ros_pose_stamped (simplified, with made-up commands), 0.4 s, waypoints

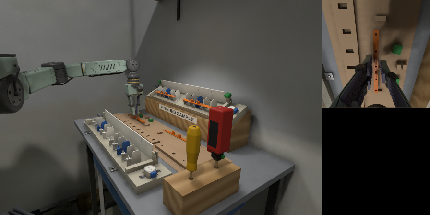R 777 193 49, 0 -8 -100, 100 -8 0, 16. Base. Camera 276 -690 339, 59 76 -26, 79 -61 1
pose: {position: {x: 0.7774, y: 0.1934, z: 0.0494}, orientation: {x: 0.733, y: 0.679, z: -0.028, w: 0.028}}
gripper: {position: 0.0162}
base: {forward: 0.0000, left: 0.0000, turn_left: 0.000}

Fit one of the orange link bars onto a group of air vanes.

pose: {position: {x: 0.7766, y: 0.1933, z: 0.0305}, orientation: {x: 0.733, y: 0.679, z: -0.028, w: 0.027}}
base: {forward: -0.0002, left: -0.0001, turn_left: 0.000}
